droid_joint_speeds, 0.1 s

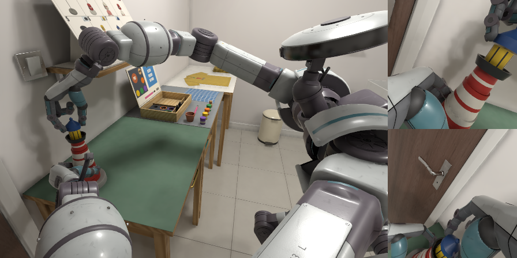R joints 145 15 -96 81 85 -64 42, 851 151 1046, -1 -1 -100, 88 47 -1, 12, tips 6 37 153, 37 83 155, 9 55 87. L joints 120 60 -99 103 64 -11 91, 850 161 870, 15 -85 -50, -99 -17 -2, 65, tips 25 -15 153, 31 -98 154, 6 -102 154. Torso joints 284. Base. Camera 358 620 1359, 19 -85 -49, -97 -23 3

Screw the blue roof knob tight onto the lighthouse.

[0.00, 0.00, 0.00, 0.00, 0.00, 0.00, 0.00, 1.00, 0.019, -0.010, -0.003, -0.017, 0.007, -0.002, 0.000, 0.000, 0.000, 0.00, 0.00, 0.00, 0.00, 0.00, 0.00, 0.00, 0.58, 0.000, 0.000, 0.000, 0.000, 0.000, 0.000, 0.000, 0.000, 0.000, 0.000, 0.000, 0.000, 0.00]
